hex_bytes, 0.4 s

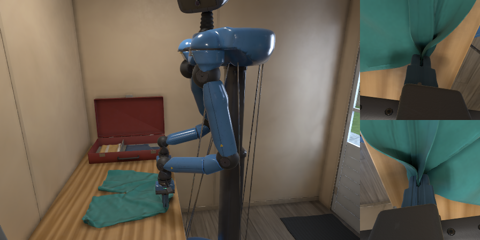R -115 751 1378, 0 100 0, -99 0 -11, 4. L -89 744 1052, -1 100 0, 99 1 11, 3. Base. Camera 785, -1 27 96, 100 2 0

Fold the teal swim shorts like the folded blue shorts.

7D18A759970C806800F207E67405B68EC80F801FF0800800800
